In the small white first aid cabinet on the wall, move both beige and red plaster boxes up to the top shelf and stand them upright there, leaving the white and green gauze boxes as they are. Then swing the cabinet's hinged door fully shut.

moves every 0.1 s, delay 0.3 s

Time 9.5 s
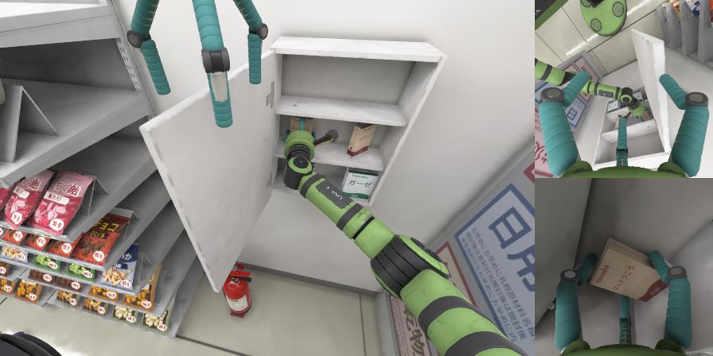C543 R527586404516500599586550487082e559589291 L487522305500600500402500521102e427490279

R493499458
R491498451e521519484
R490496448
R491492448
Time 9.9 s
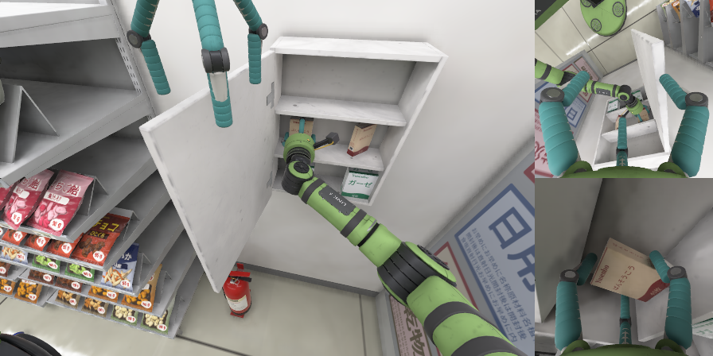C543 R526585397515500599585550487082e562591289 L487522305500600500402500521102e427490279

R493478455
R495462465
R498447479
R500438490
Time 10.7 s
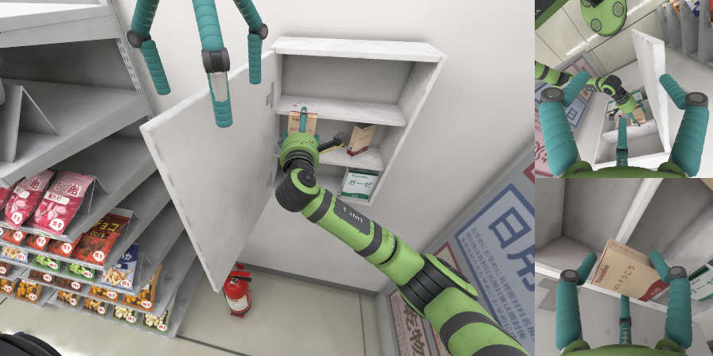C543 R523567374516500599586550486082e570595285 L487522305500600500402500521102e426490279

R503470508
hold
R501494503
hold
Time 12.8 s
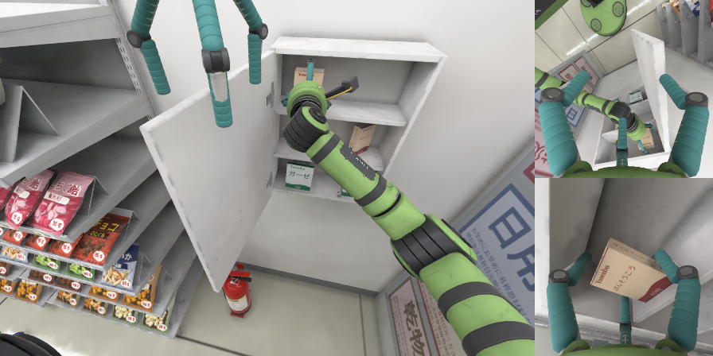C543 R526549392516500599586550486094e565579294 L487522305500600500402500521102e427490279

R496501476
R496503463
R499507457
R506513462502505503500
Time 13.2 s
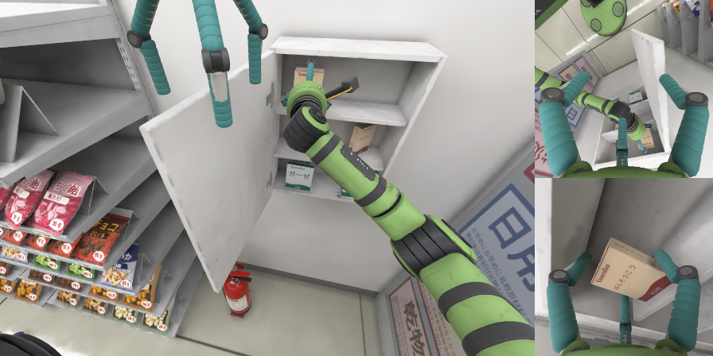C543 R526549390516500599585550486094e565579294 L487522305500600500402500521102e427490279

R512518471504510506492
R518524481505515510500
R521528486506518512489
R524531487507519512500
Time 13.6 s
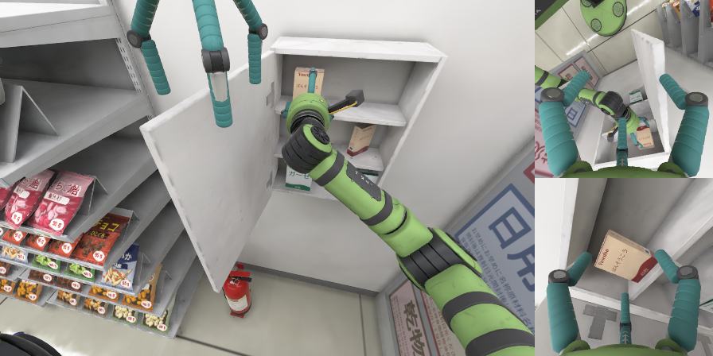C543 R526551378518499598585551485094e569584291 L487522305500600500402500521102e426490279

R526533487508520512495
R528534486508520512500
R529535486508521513496
R529536486507521513500
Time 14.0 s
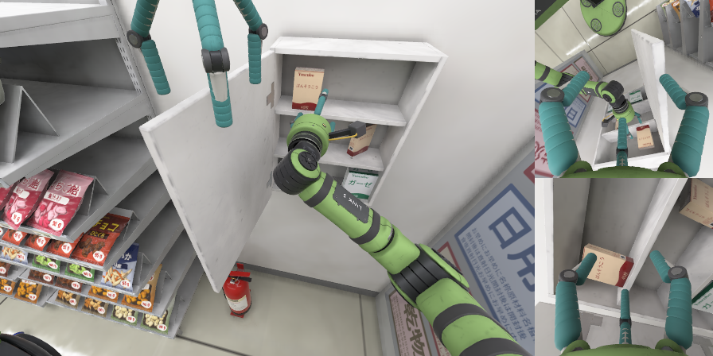C543 R533560373536496593574562474081e567592288 L487522305500600500402500521102e427490279

R528536487507520513493
R526534488507520513500
R524531489507520512500
R522527491507519512500
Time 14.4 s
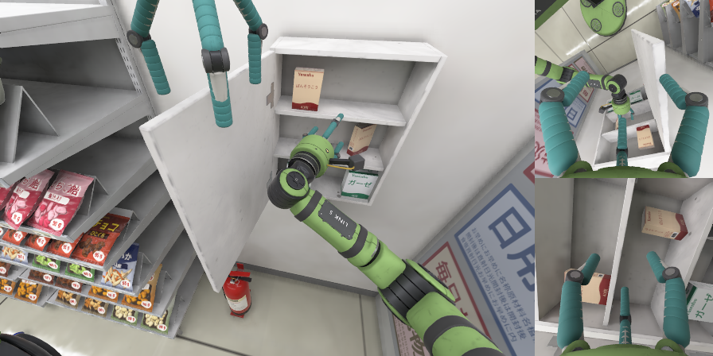C543 R542571369556495583557574465072e563598284 L487522305500600500402500521102e426490279

R519523495507517510500
R519520505505512507500
R517517514502507504500
R513512515
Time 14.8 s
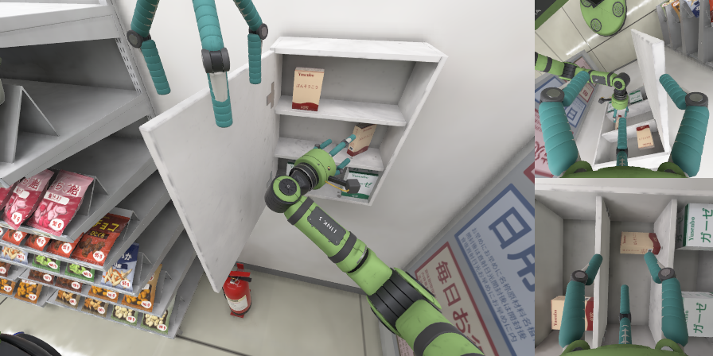C543 R549580365573498569539584461068e558602282 L487522305500600500402500521102e427490279

R508507511
hold
hold
R500500500
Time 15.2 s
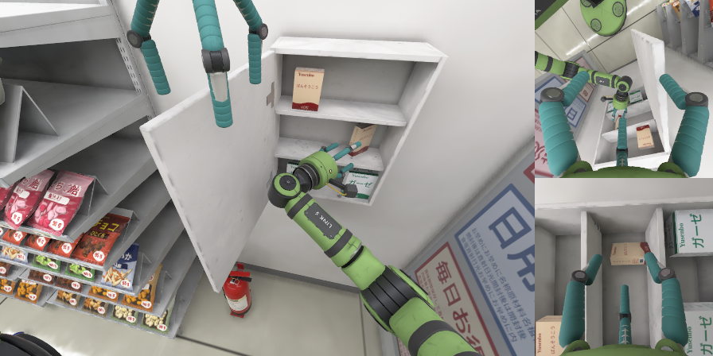C543 R554586369578500562531587461068e555601283 L487522305500600500402500521102e427490279

hold
hold
hold
R505500509
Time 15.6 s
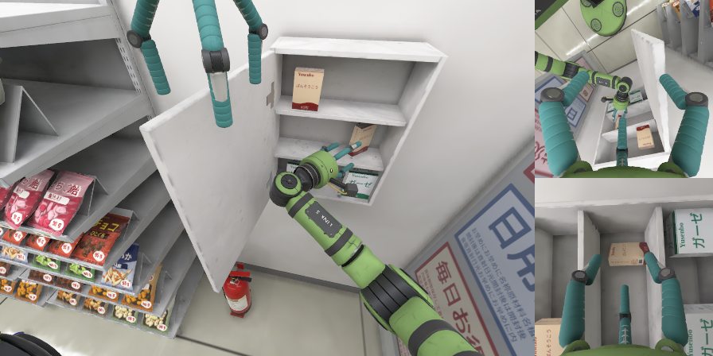C543 R555586370578500562531587461068e555601283 L487522305500600500402500521102e427490279

R510500517
R515499527
R519500533
R522500533
R523500529
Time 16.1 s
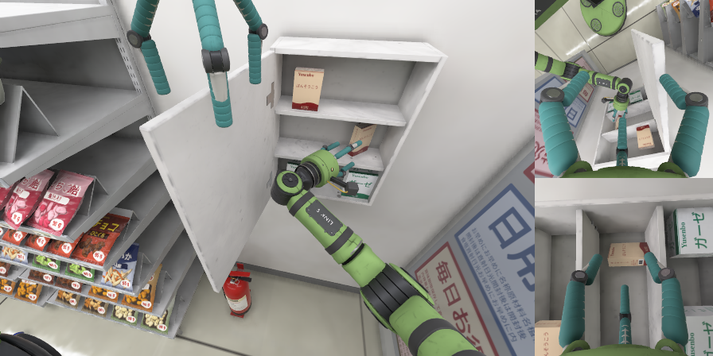C543 R556586372578500562531587461068e555600284 L487522305500600500402500521102e427490279

R523500523
R521500518
R518500514
R514500511
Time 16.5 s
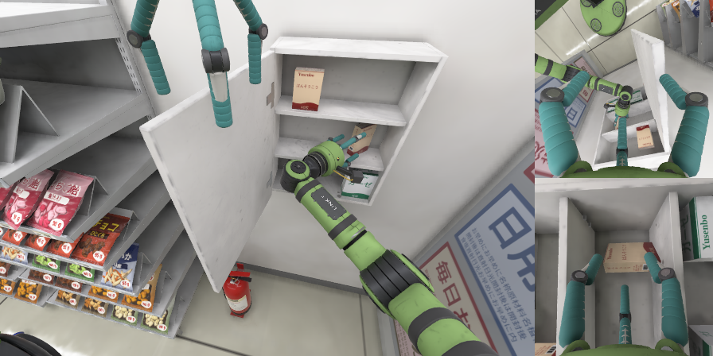C543 R562586381579500562531586461068e555595287 L487522305500600500402500521102e427490279

R509500507
R504500505500499500482
hold
R499500501
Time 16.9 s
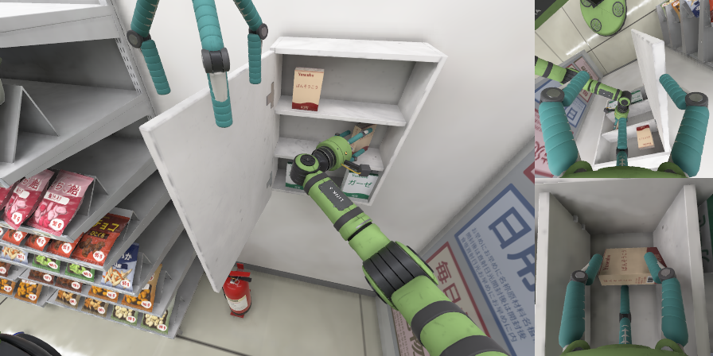C543 R568586387578500562531587461068e556591289 L487522305500600500402500521102e426490279

R499500501
R499500500500500500483
hold
hold
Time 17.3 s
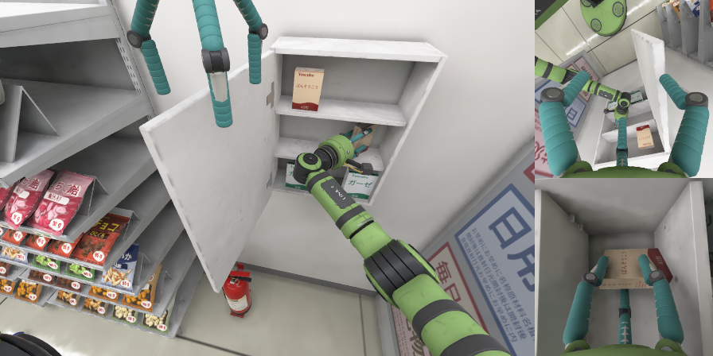C543 R570586388578500563531587461050e556591290 L487522305500600500402500521102e427490279

hold
hold
R500500500500500500496
hold
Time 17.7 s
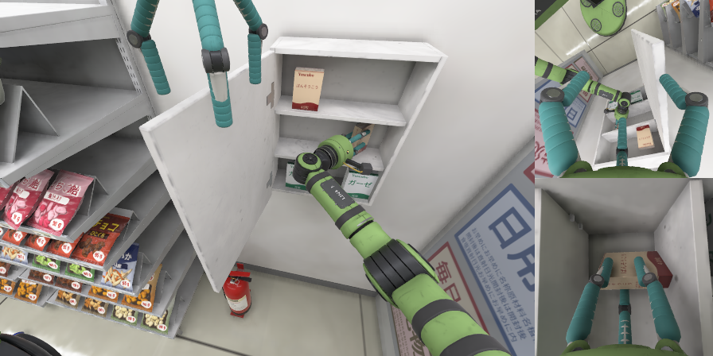C543 R569586388578500563531587461036e556591290 L487522305500600500402500521102e426490279

hold
R498496497
R496493493
R491493484
R486496476e508513492
R479498466
R474499459
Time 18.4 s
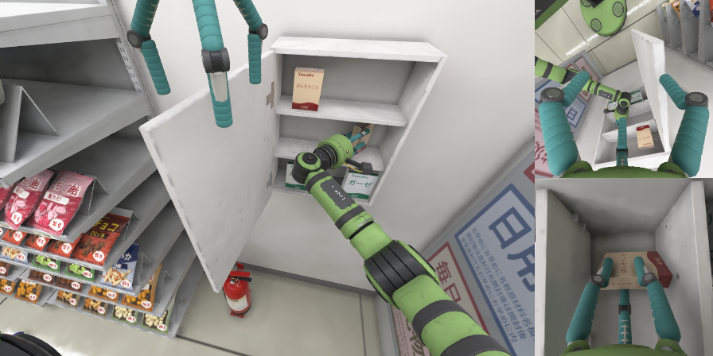C543 R568585387578500563531587461036e556591289 L487522305500600500402500521102e427490279

R471500453
R470499451
R472493451500500500500
R476484454500498500500e495520483
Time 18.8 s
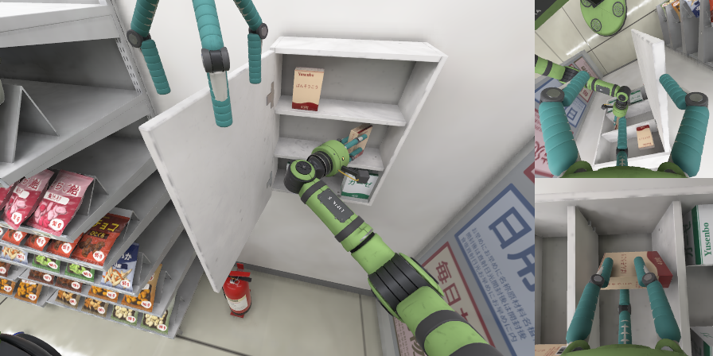C543 R562584376578500563532587461036e558596286 L487522305500600500402500521102e426490279

R485469464500492500500e504515486
R494456474500486500500
R504444485501481500500
R510438492501479500500
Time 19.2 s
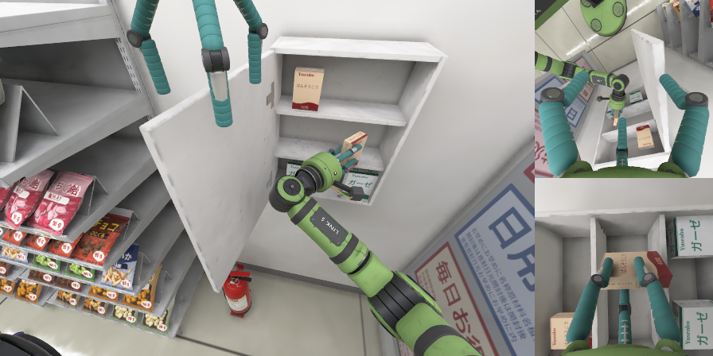C543 R553581362576500564532586461036e559603281 L487522305500600500402500521102e427490279

R512438497501478500500
R511442499501479499500
R511450502501483499500
R510458505501488499500
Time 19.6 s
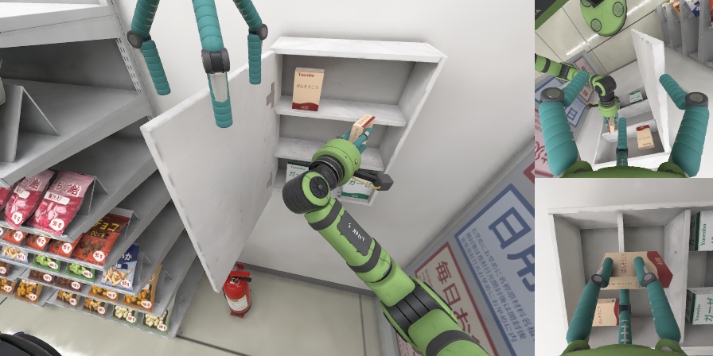C543 R554565357562501578538587468036e564605279 L487522305500600500402500521102e426490279

R508472505
hold
hold
hold
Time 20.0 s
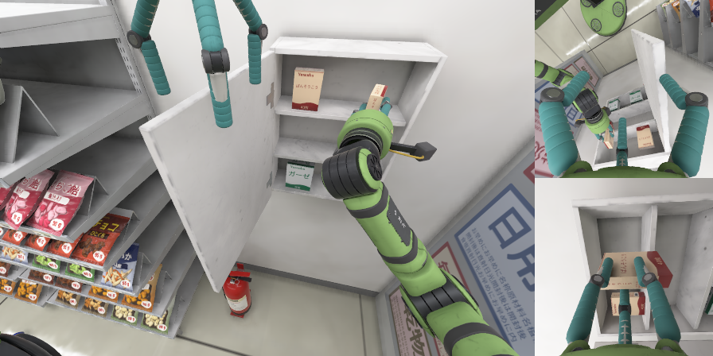C543 R558549358547500588544587476036e572599281 L487522305500600500402500521102e426490279

hold
R506500513
R513500525
R519500537
R522501542
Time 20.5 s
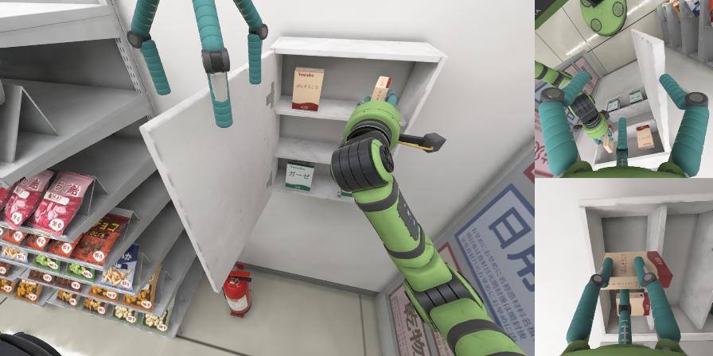C543 R558547358546500589544587477036e573597282 L487522305500600500402500521102e426490279

R523501544
R523501543
R520500536
R516501528
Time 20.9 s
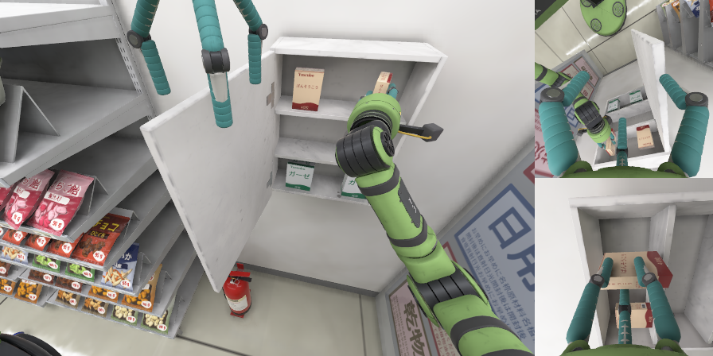C543 R563547367546500589544587477036e575595284 L487522305500600500402500521102e427490279

R510504519
R507507513
hold
R502504503500500500519
